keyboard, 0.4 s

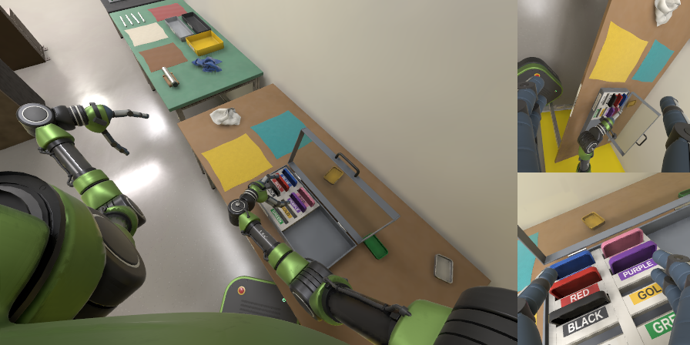R 96 804 415, 83 45 32, 27 16 -95, 108, tips 0 -63 145, 12 62 146, -12 62 146. L -445 567 518, 50 84 21, 53 -49 69, 126, tips 0 75 145, 12 -74 147, -12 -74 147. Base. Camera 1774, 0 85 53, 100 0 0

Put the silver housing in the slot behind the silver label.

R> d45 r30 s36 i7 e12 l3
